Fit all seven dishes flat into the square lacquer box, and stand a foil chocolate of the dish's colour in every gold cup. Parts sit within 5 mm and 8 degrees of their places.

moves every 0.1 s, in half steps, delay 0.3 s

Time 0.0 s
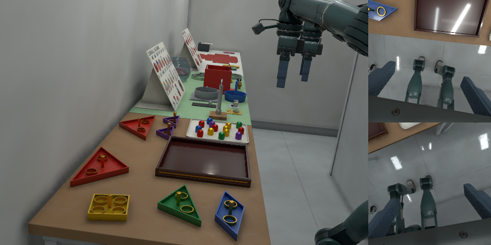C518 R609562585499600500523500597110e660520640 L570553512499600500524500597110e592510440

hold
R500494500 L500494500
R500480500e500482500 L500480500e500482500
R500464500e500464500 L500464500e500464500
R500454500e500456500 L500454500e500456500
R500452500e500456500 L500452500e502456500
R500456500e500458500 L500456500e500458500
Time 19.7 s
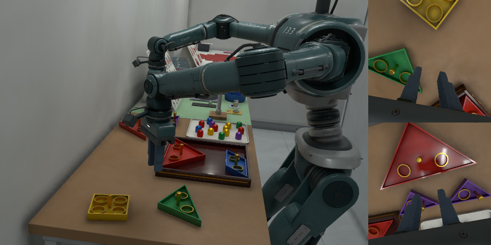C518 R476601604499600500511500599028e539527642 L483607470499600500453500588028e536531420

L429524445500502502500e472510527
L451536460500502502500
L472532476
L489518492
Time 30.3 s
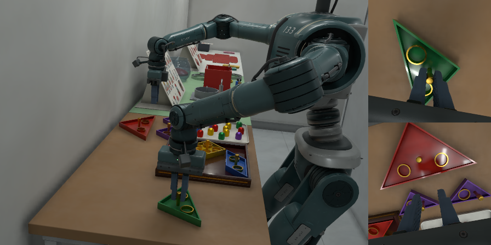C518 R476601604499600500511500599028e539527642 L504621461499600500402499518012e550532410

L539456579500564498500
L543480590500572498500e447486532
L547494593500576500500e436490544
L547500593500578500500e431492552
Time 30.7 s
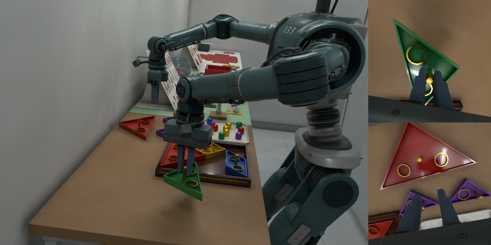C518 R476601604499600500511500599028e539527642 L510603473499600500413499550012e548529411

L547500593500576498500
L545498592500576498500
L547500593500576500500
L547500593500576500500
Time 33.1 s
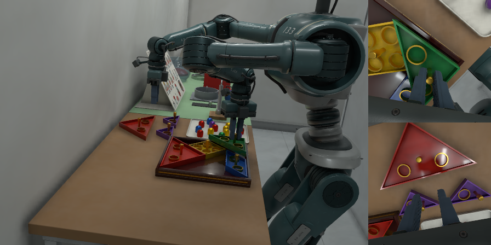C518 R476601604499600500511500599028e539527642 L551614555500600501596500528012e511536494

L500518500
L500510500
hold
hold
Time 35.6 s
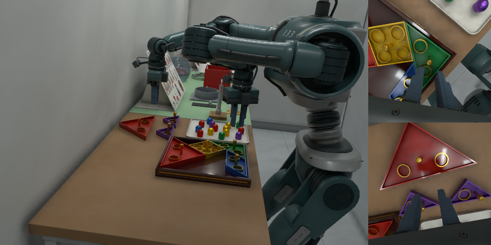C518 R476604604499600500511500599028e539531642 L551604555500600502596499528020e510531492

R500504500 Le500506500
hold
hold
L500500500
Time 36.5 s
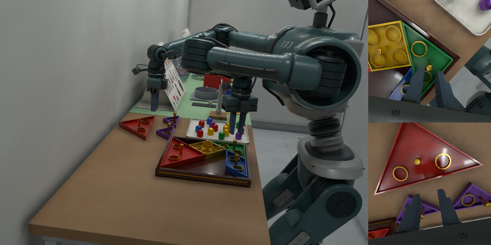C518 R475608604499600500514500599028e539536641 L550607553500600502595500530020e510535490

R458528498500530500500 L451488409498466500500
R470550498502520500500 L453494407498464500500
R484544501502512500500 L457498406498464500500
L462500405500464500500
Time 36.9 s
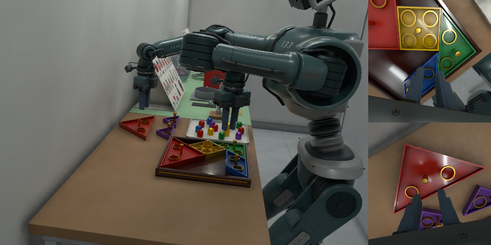C518 R464610603500600500538500592028e532539632 L539600536499600502586500551020e510531467

L468500404500464500500e551500386
L472500403498464500500e560498392
R500500500 L479502402498464500500e571502400
R500502500 L483502401498464500500
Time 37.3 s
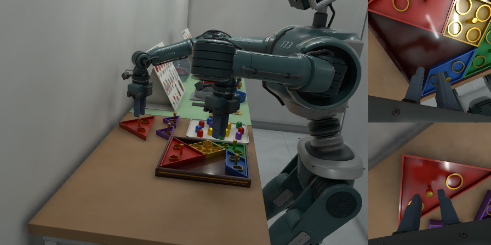C518 R462615603500600501543499590028e530542629 L531600515499600502569499573020e519531441

L487500400498464500500
L493500399498464500500
L499500400498464500500
L502500398498464500500
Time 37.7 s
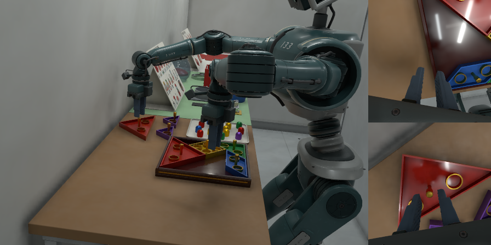C518 R462615603500600501543499590028e530542629 L526600493499600501546499589020e538533419

L508500398498464500500
L514500397498464500500
L518502398498466500500
L522502398500466500500
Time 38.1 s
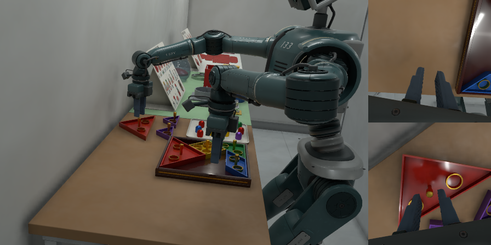C518 R462615603500600501543499590028e530542629 L527600470500600501520500598020e564538404

L522504409500468500500
L523506425498474500500e587524505
L515504454498484500500
L505502483
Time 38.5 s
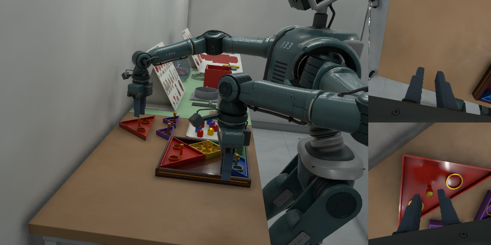C518 R462615603500600501543499590028e530542629 L531601448500600501494499600020e591544401

hold
hold
R500516500
R502532498498500500492
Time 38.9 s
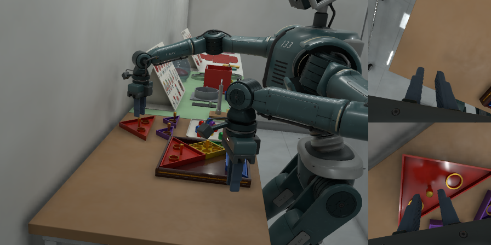C518 R462615603500600501543499590028e530542629 L534601442500600500487500599020e598546402

R502534498
R500526500
R500514500
R500506500
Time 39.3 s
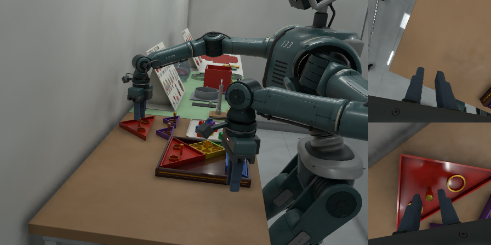C518 R462620603500600500543500590020e530545628 L534601442500600500487500599020e597546402

hold
R500500500500500500480
hold
hold
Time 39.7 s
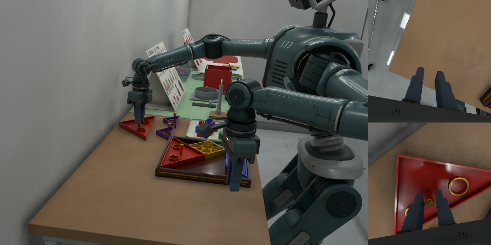C518 R462622603500600500543500590020e530546628 L534601442500600500487500599020e597546402

hold
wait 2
R503458496
R506418489500506500500
R523412466500518500500
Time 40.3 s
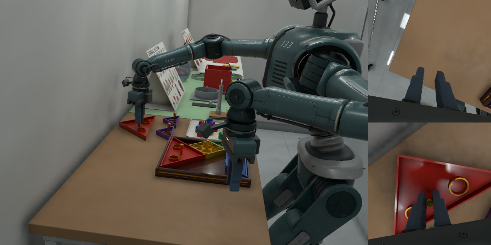C518 R462622603500600500543500590012e530546628 L534601442500600500487500599020e597546402

R540434441500530500500 L500500500
R552462423500540500500
R558484414500544500500e499476496
R560496412500546498500e494480487
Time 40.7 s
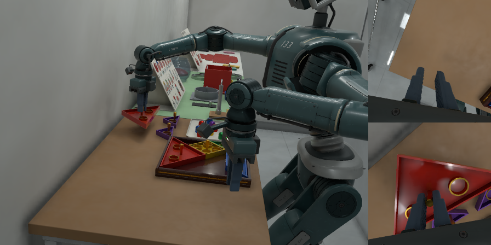C518 R468605593499600501558500582012e532537632 L533601442500600500487500599020e597546402

R560498412498548498500e491484482
R560498412498546500500
R560498412500546500500
R558500412500548500500
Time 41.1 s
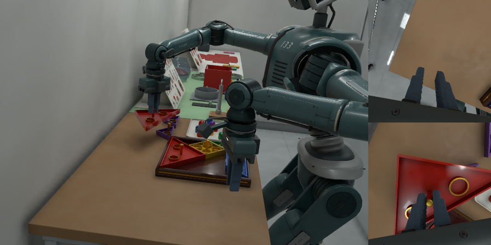C518 R480604576500600500580500560012e531532629 L533601442500600500487500599020e597546402

R558500412500548500500
R560498412500546500500
R560498412500546500500
R558498412500546500500
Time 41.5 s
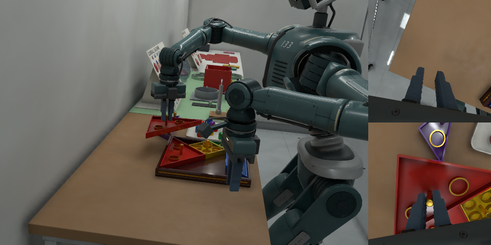C518 R493604557499600500596500529012e527530621 L533601442500600500487500599020e597546402

R558498412498548500500e485490434
R558500412498548500500e487492430
R558506414500546500500e489498420
R558514414500546500500
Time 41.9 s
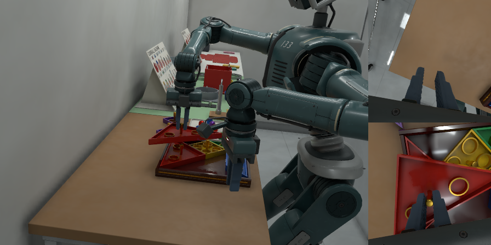C518 R507604537500600500600500494012e523528608 L533601442500600500487500599020e597546402

R553522419500542502500
R540536441500532502500
R525544466500520500500
R509530485
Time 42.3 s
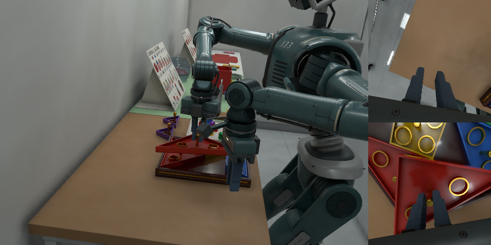C518 R519607518499600500592501461012e522529590 L533601442500600500487500599020e597546402

R503510496498502500500
hold
hold
R499500496
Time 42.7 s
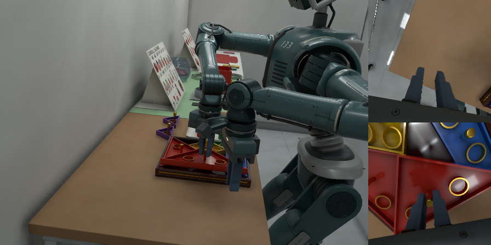C518 R523614513499600500588501453012e522533584 L533601442500600500487500599020e597546402

R499502494498500500500
R501502496
R500504498
R500514500
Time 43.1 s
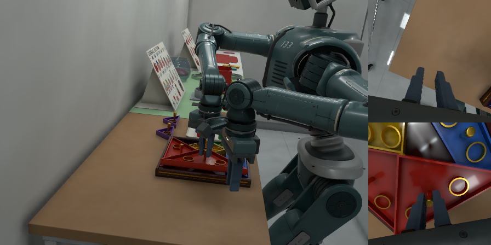C518 R523614513499600499588500453012e522533584 L533601442500600500487500599020e597546402

R500524500
R500524500
R500516500
R500508500
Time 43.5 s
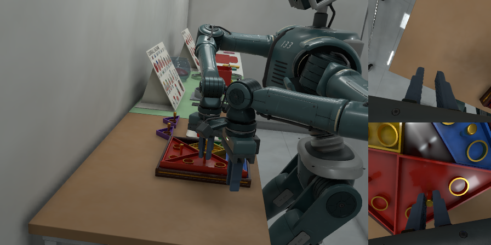C518 R523617512500600499588500453012e522535584 L533601442500600500487500599020e597546402

hold
hold
R500500500500500500510
R500500500500500500508
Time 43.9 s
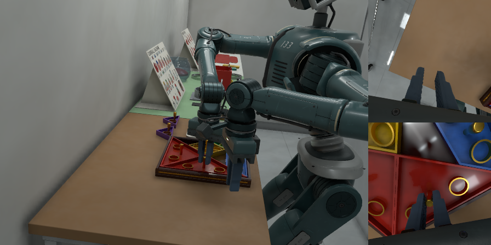C518 R523620512500600499588500453012e522537583 L533601442500600500487500599020e597546402

hold
hold
R500494500500500500506
R500458500
R498426508
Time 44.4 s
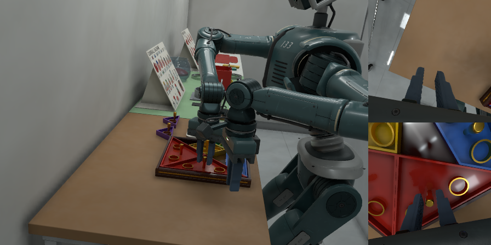C518 R523620512500600499588500453022e522537583 L533601442500600500487500599020e597546402

R491440543500502500500
R482470580500506500500
R479490598500506498500
R480498602500506498500
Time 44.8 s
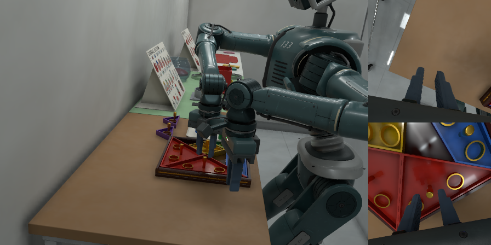C518 R522609516499600499588500452028e522530589 L534601442500600500487500599020e597546402

R480502602500506500500
R478500604500506500500e525486589
R478500604500508500500
R478500602502508500500
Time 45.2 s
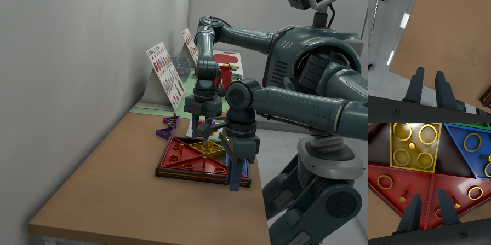C518 R517607538499600498585500448028e524528610 L533601442500600500487500599020e597546402

R478500602502506498500
R478500602500506498500
R478502602500506500500
R478500602502506500500
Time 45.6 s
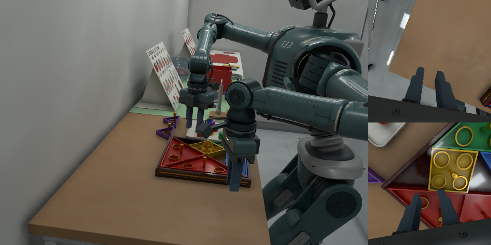C518 R512607559499600499583500444028e532526630 L533601442500600500487500599020e597546402

R478500602502506500500e552500559
R478500602500508500500e553500553
R478500602500508500500
R478502602502506500500
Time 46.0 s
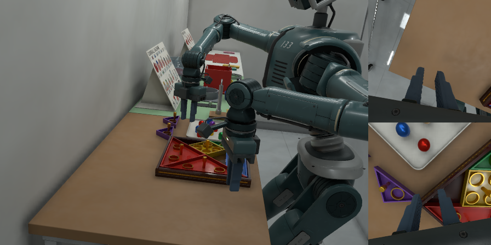C518 R507607584499600499580500440028e544527646 L533601442500600500487500599020e597546402

R476502601502506500500
R476504601500506500500
R478510602500506500500
R479518596502506500500e527510518
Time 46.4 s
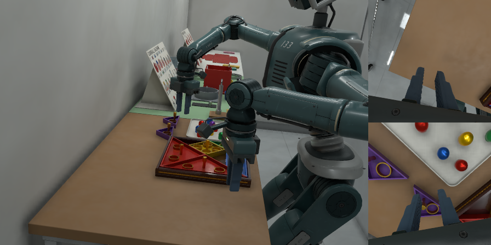C518 R502607604499600500577500436028e555529655 L533601442500600500487500599020e597546402

R483530574502504500500e513510509
R488536549500504500500e502512502
R495526524
hold
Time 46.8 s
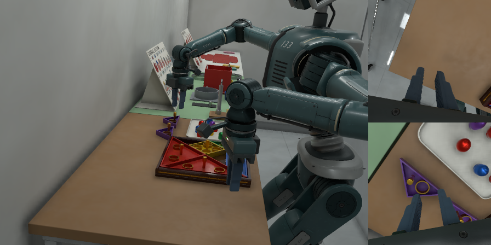C518 R497611626499600500574500433028e561532660 L533601442500600500487500599020e597546402

hold
hold
hold
R498516502502500500500
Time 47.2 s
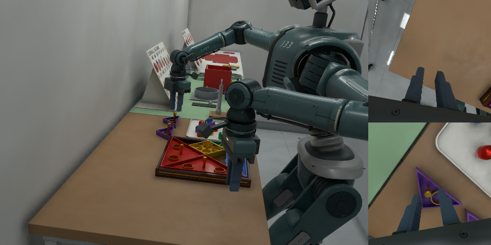C518 R496615630500600500573500432028e561533660 L533601442500600500487500599020e597546402

R495532503502500500492
R498536502
R498528500
R500514500
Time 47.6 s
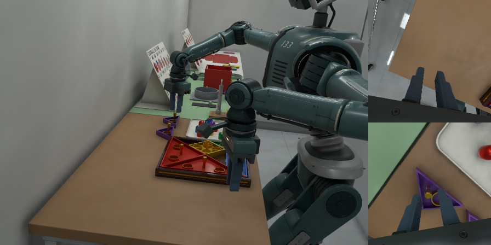C518 R496618631500600500573501432026e560534659 L533601442500600500487500599020e597546402

hold
hold
R500500500500500500480
hold
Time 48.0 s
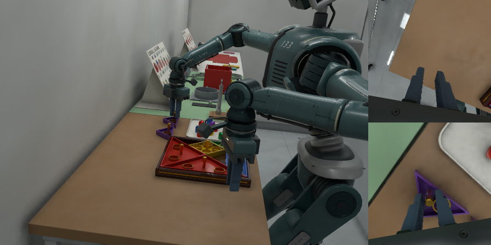C518 R496622631500600500573501432020e559536659 L533601442500600500487500599020e597546402

hold
hold
hold
hold
R500462498
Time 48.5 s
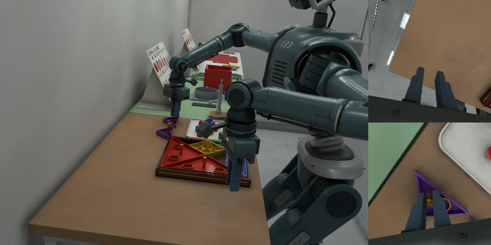C518 R496622631499600500573501432012e559536659 L533601442500600500487500599020e597546402

R500428492500494500500
R505430462500476500500
R512458431500454500500
R513480413500442500500e471482480
R516494407500438498500
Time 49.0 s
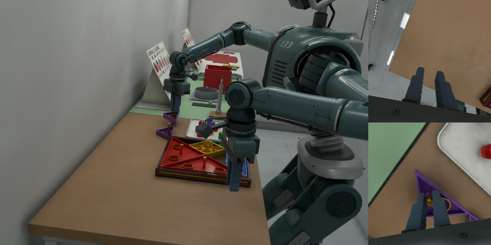C518 R496612629499600500576501435012e561532659 L534601442500600500487500599020e597546402

R517500403500436498500
R517500403498434500500
R515500403498436500500
R515500403498436500500e452492456
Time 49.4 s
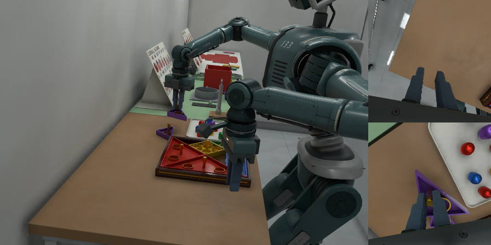C518 R499608610500600501597501474012e553529654 L533601442500600500487500599020e597546402

R515502403500436500500
R515502405500436500500
R516506407498438500500
R515510411498442500500
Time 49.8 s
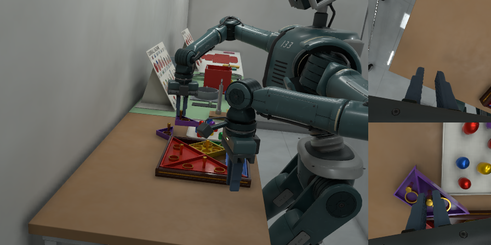C518 R503609588500600500597500524012e542528644 L533601442500600500487500599020e597546402

R512518429500452500500
R505526452500468500500
R503518476498484500500
hold
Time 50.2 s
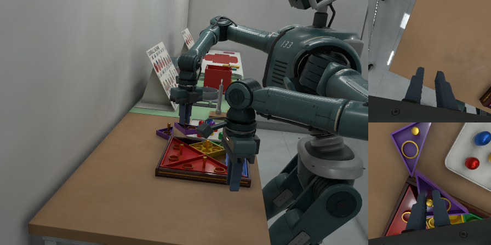C518 R506610568500600500576500565012e533530632 L533601442500600500487500599020e597546402

hold
hold
R498504502
R496508501
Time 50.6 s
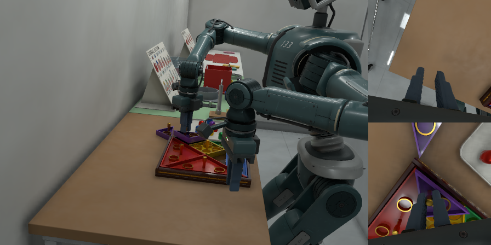C518 R507613563500600500569500573012e531532630 L533601442500600500487500599020e597546402

R498518502e497504495
R500526500e497504495
R500524500e497508495
R500518500e497510495
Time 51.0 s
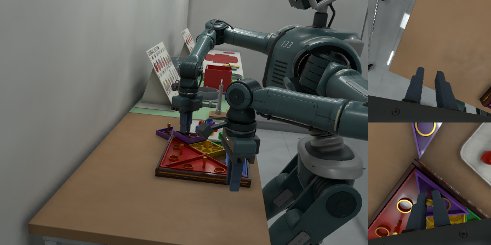C518 R506615563500600500569501572012e531532629 L533601442500600500487500599020e597546402

R500510500e500506502
hold
hold
hold
